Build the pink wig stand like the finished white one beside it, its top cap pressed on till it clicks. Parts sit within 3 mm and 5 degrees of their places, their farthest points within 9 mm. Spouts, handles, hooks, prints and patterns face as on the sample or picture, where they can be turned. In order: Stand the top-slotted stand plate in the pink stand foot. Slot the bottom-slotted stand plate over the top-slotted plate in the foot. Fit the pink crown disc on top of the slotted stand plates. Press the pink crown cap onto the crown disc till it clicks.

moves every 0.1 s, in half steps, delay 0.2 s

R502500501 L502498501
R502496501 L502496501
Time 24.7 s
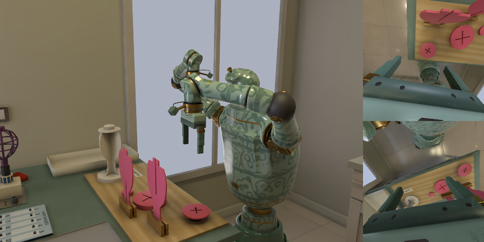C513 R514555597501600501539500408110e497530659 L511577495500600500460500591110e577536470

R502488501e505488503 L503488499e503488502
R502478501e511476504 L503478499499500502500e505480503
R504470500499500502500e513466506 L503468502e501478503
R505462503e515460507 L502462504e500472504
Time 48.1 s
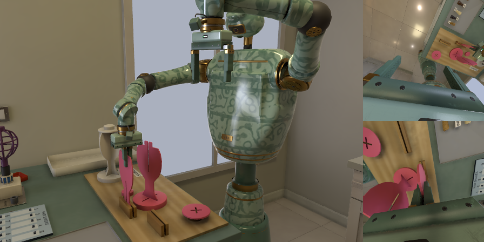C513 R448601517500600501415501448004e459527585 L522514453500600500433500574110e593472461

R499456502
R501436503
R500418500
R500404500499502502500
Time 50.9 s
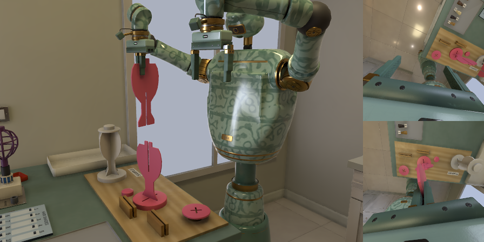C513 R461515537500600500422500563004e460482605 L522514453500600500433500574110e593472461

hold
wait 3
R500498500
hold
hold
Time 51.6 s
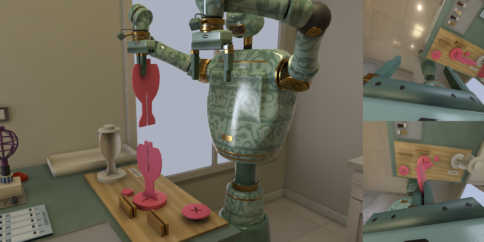C513 R462515538500600500423500564004e459483606 L522514453500600500433500574110e593472461

hold
R502506501
R502518501501500498500
R502532501
R501544498503500499500
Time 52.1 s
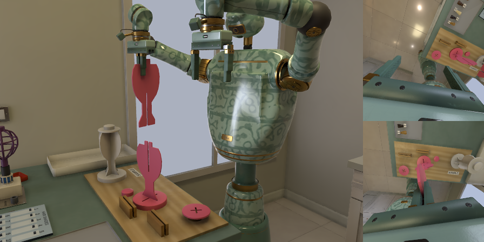C513 R462516538500600500423500564004e459484606 L522514453500600500433500574110e593472461

R501548498
R503546499501500498500
R502538501
R502532501
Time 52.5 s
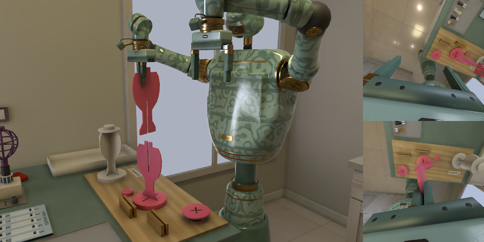C513 R462525537500600501423499564004e457489605 L522514453500600500433500574110e593473461

R502526501
R502524501
R502532501
R502542501
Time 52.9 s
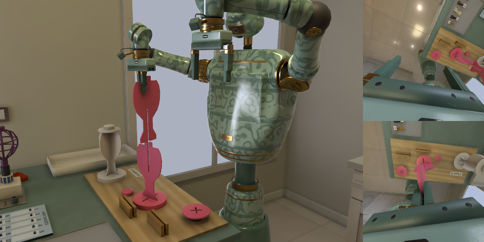C513 R462533537501600501423500564004e455495606 L522514453500600500433500574110e593472461

R500556500
R500568500
R502580501
R502582501
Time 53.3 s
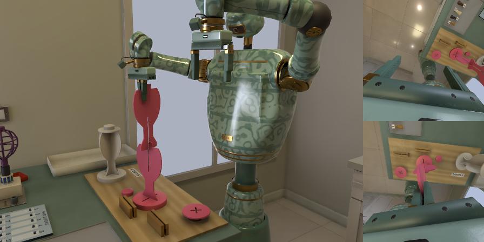C513 R462542537501600501423500564004e454500607 L523514453500600500433500574110e593472461

R502572501
R502558501
R501536503
R501518503
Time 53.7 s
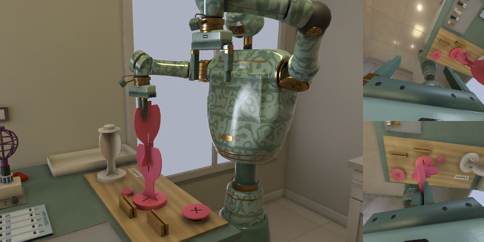C513 R462559537501600501423500564004e452509607 L522514453500600500433500574110e593473461

R500506500
hold
R502498501
hold
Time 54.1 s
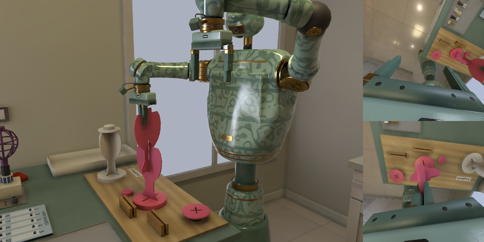C513 R462565537501600501423500564004e452512608 L522514453500600500433500574110e593473461

hold
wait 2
R502500501
R502502501
R502508501
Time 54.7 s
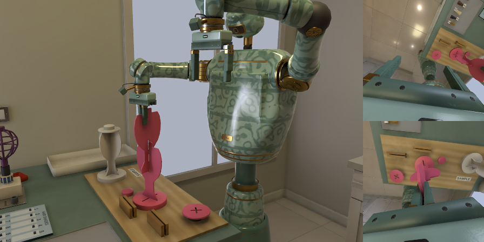C513 R462565537501600501423500564004e452512608 L522514453500600500433500574110e593473461

R502512501
R499514502
R499512502
R502510501
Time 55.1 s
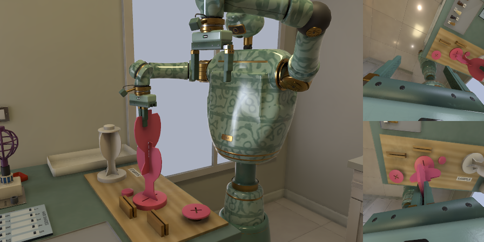C513 R462567537501600501423500564004e452513608 L522514453500600500433500574110e593473461

R502506501
hold
hold
hold
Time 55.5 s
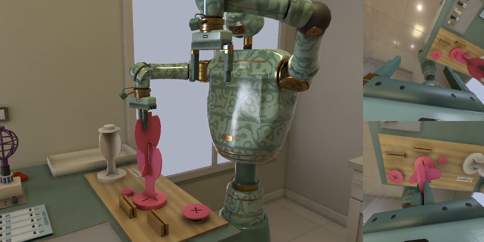C513 R462569538501600502423500564004e452515608 L522514453500600500433500574110e593473461

R502508501
R502520501
R502540501
R500556500
R502566501
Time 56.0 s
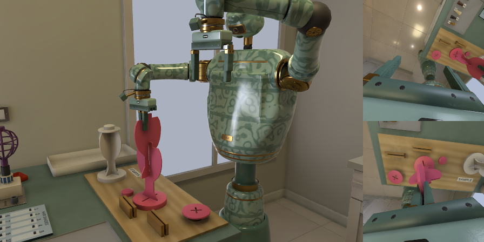C513 R462571538501600501423500564004e452516608 L522514453500600500433500574110e593472461

R502570501
R502566501
R502560501
R502548501
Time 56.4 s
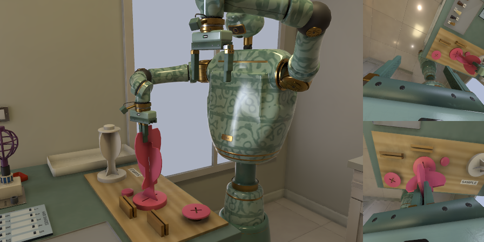C513 R462585537501600501423500564004e453523607 L522514453500600500433500574110e593473461

R502534501
R502524501
R501520503
R501518503
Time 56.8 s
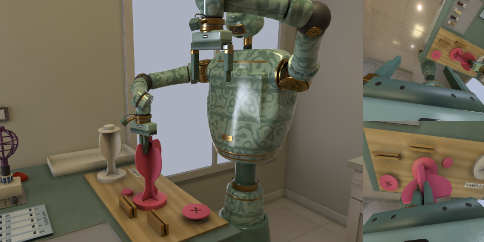C513 R462596537501600502423500564004e454529607 L522514453500600500433500574110e593473461

R502516501
R502512501
R502508501
hold
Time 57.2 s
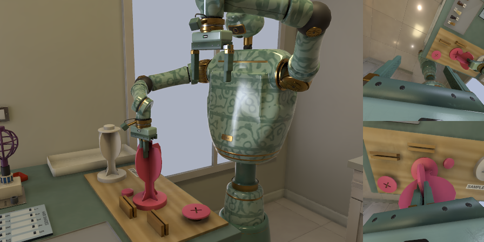C513 R462600538500600501423500564004e454531607 L522514453500600500433500574110e593472461

hold
hold
R502508501498500499537
hold
hold
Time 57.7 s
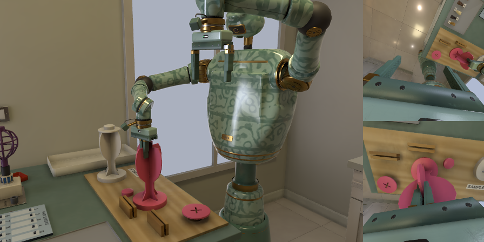C513 R462600538500600501423499564004e454531607 L523514453500600499433500574110e593473461

hold
R500498500500502500500
hold
R500498500500500500500
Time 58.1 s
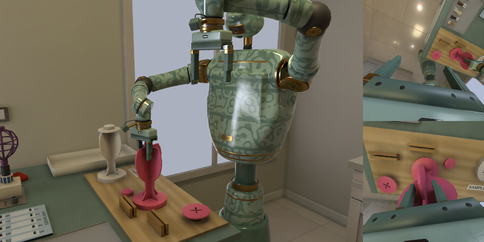C513 R462601538501600501423500564041e454532607 L522514453500600500433500574110e593473461

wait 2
R502488501
R502476501
R500458500
R502442501
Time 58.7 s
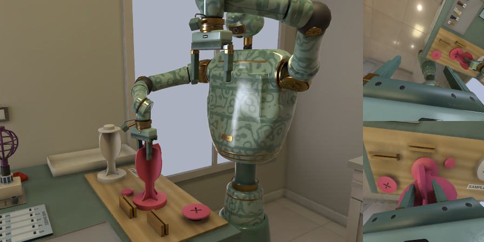C513 R462600538501600501423500564041e454531607 L522514453500600500433500574110e593473461

R510426495
R520420486500500500540
R533424476500500500540
R548432466500500500540
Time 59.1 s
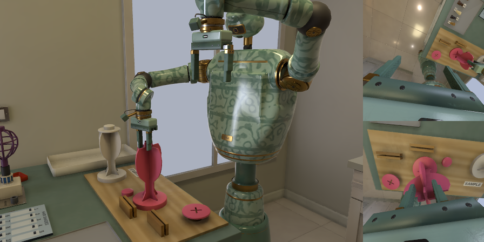C513 R463588537501600501423500564041e453525607 L522514453500600500433500574110e593473461

R562438456501500498535
R569448451
R572458450
R571468452
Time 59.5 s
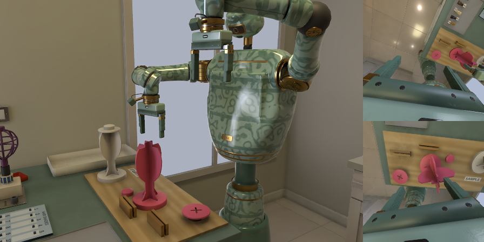C513 R472573530501600501424500564110e454518599 L522514453500600499433500574110e593472461

R564490457500500500500
R555516463
R543548472e518540462
R533572476
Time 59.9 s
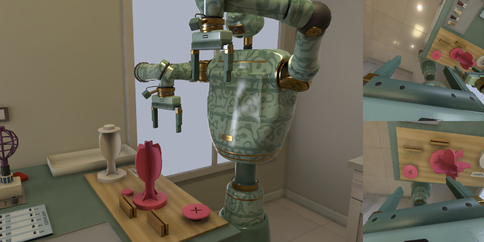C513 R487566520501600501424500564110e458515584 L523514453500600499433500574110e593472461

R527586482
R526596483
R526598483497502501500
R525596482
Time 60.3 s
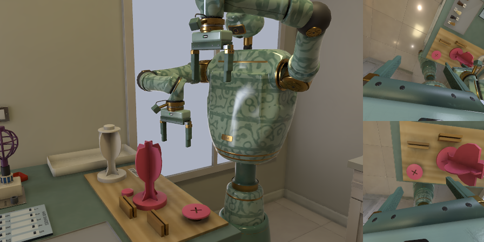C513 R495581514501600502424499564110e462525577 L522514453500600499433500574110e593473461

R525598482
R525598485
R526598483
R525598482
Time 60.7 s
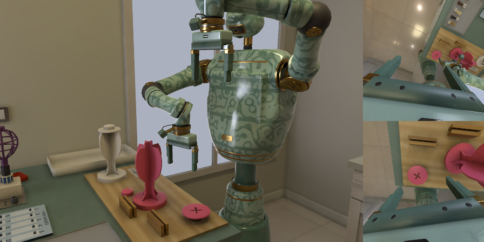C513 R501602510500600501424500565110e468538573 L523514453500600499433500574110e593473461

R524596484499500502500
R520588486
R516576489
R512560491
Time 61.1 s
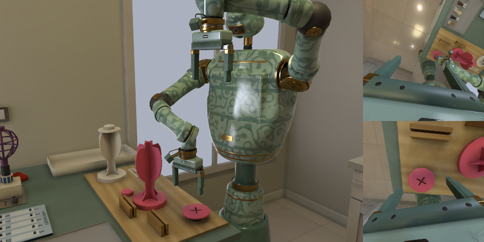C513 R506624506500600501424499565110e478550568 L522514453500600499433500574110e593473461

R508540495
R504522498
R500510500
hold
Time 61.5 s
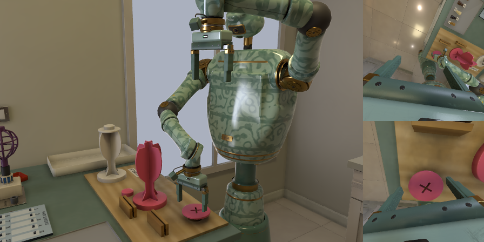C513 R509637504500600501424499565110e486557566 L523514453500600499433500574110e593473461

hold
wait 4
R499504502
R497512501
R497520501
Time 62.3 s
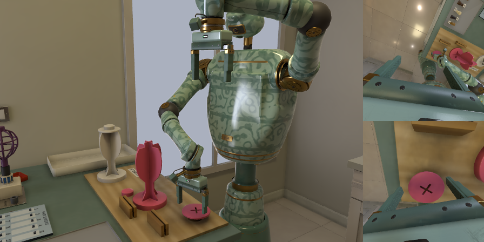C513 R509639504500600501424499565110e486558566 L522514453500600500433500574110e593473461

R497526501
R499528502
R504526505
R506522506
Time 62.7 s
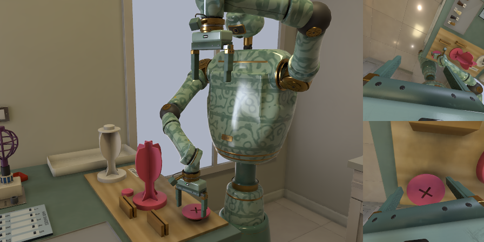C513 R508643504500600501424499565110e488560566 L522514453500600500433500574110e593473461

R508516507
R506508506
R504504505
Re499494497
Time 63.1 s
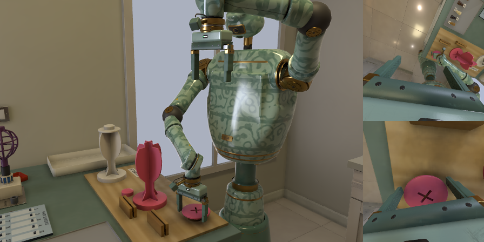C513 R509648505500600501424499565110e491562567 L523514453500600500433500574110e593473461

hold
hold
hold
R500500500500502500496
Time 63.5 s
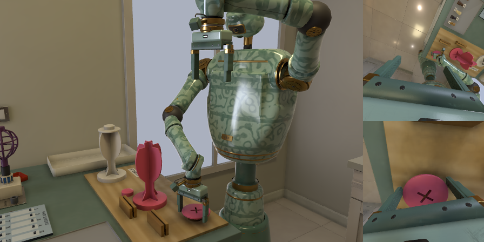C513 R510649506500600501424499565110e491562566 L522514453500600499433500574110e593472461

hold
R500498500500500500496
hold
R502498501500500500496
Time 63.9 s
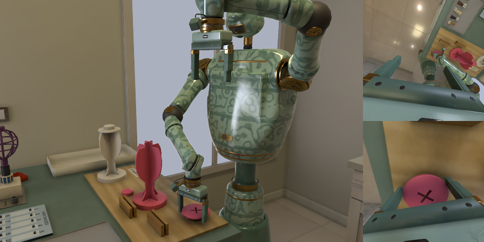C513 R510649506500600501424499566105e491562566 L523514453500600500433500574110e593472461

R502500501500500500505
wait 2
R499490502
R499476502
R495460504500496500500
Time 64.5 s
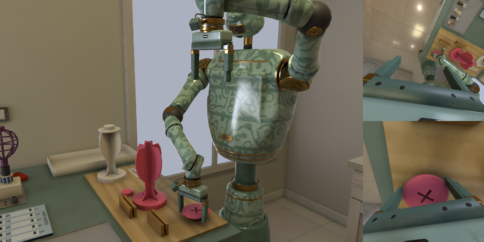C513 R510649506500600501424499565105e491562566 L523514453500600500433500574110e593472461

R491444506500492500500
R487426511500488500500
R482412515500486500500
R475406518503482499500
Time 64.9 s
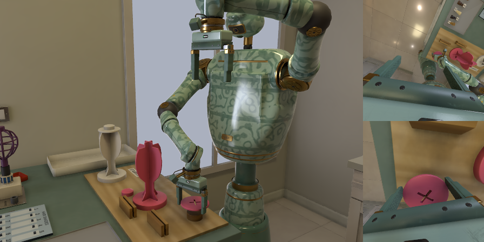C513 R508639506499600500422499562105e485558567 L523514453500600500433500574110e593472461

R473404518503480499500
R473404521502478501500
R473404521500478500500
R473404518501478498500
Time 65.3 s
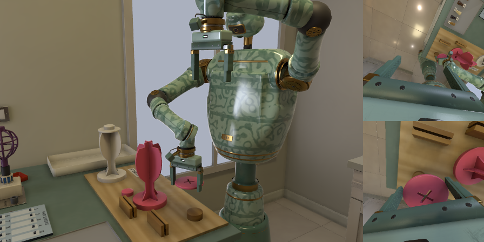C513 R503618510499600500414499551105e473545571 L522514453500600500433500574110e593472461

R471402520503478499500
R473404521502478501500
R471402520500478500500
R473402518500478500500
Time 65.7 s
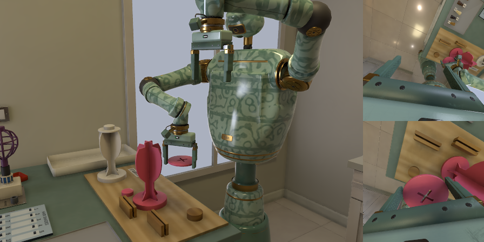C513 R497597515499600500407499536105e465531575 L522514453500600500433500574110e593472461

R471404520503478499500
R468414523503478499500
R462426528500478500500
R451448536500480500500
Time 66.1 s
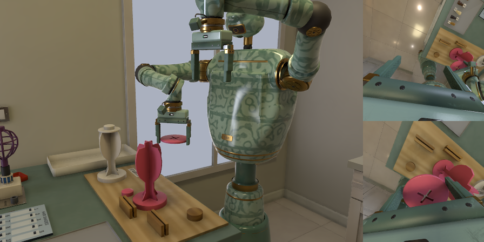C513 R491577519499600500402499520105e460516581 L522514453500600500433500574110e593472461

R442468542502480501500
R434492547502478501500
R431506549502480501500
R439512543500484500500
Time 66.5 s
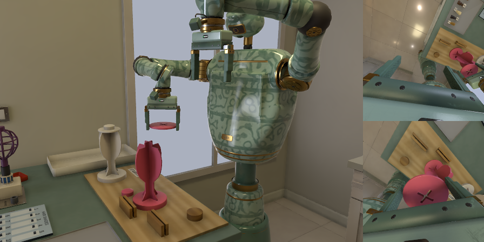C513 R480567527499600500400499504105e456507592 L522514453500600500433500574110e593472461

R451514536500488500500
R468510525502492501500
R482506515502494501500
R492502505
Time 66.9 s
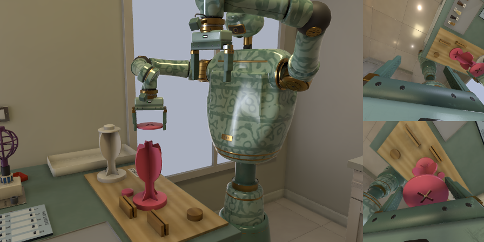C513 R467570536500600501400500492105e453507605 L522514453500600500433500574110e593472461

R499500502
hold
hold
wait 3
R502504501
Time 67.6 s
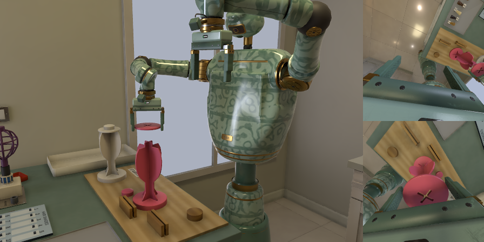C513 R466571537500600501400500490105e453507606 L522514453500600500433500574110e593472461

R502512501
R502522501
R500530500
R500536500
R503538499497500501500
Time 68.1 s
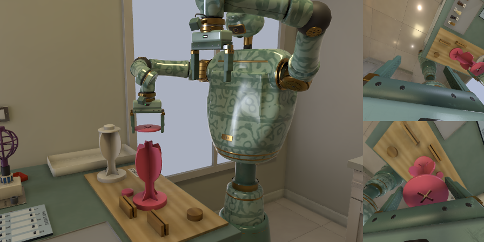C513 R466574537500600501400500490105e453509606 L522514453500600500433500574110e593472461

R503532499
R502524501
R502516501
R502508501
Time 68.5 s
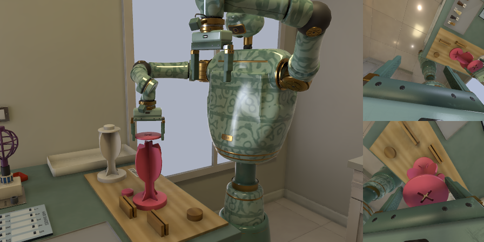C513 R466581536499600500400499490105e453514605 L522514453500600500433500574110e593472461

hold
hold
hold
hold
hold
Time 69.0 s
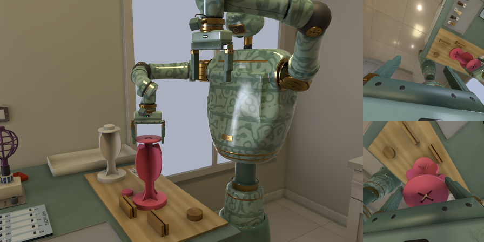C513 R466584536499600500400499490105e453515605 L522514453500600500433500574110e593472461

R500500500
hold
R500502500
R500506500
R499510502
R501514503
R502518501
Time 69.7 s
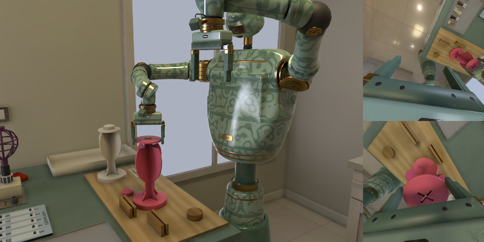C513 R466585536499600500400499490105e453515605 L522514453500600500433500574110e593472461

R502518501
R500516500
R500516500
R502512501
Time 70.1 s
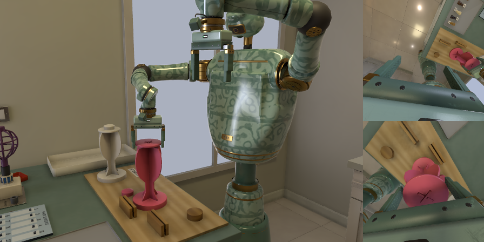C513 R466589536499600500400499490105e453518605 L522514453500600500433500574110e593472461

R502506501
hold
hold
R500504500500500500510
hold
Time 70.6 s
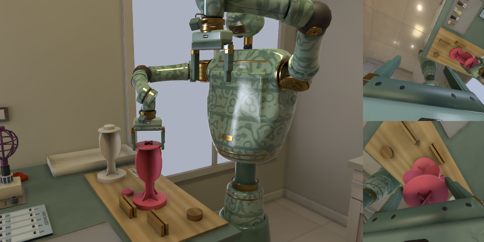C513 R466591536500600500400500490105e453519605 L523514453500600499433500574110e593472461

hold
hold
hold
hold
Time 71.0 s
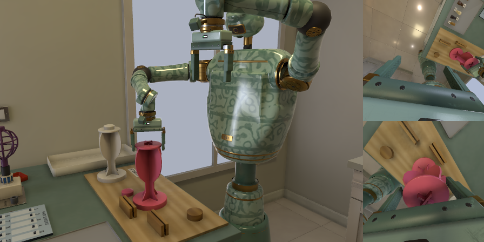C513 R466592536500600500400500490110e453519604 L522514453500600500433500574110e593472461

hold
R500498500
R500494496
R501484494
R501472494
R493460500
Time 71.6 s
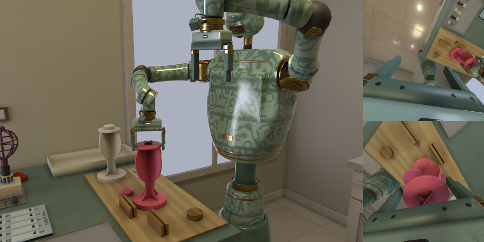C513 R466591536500600500400500490110e453519604 L522514453500600500433500574110e593472461

R482452510500498500496
R469452528497494501500
R455454543497490501496
R441464560498490499500
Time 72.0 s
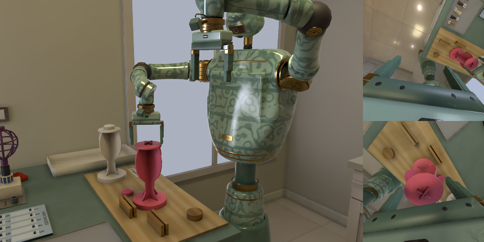C513 R464583536500600500401500490106e453514605 L523514453500600500433500574110e593472461

R433474569497488498496
R429482572497486498500
R431488568497488498496
R441506560496488500500
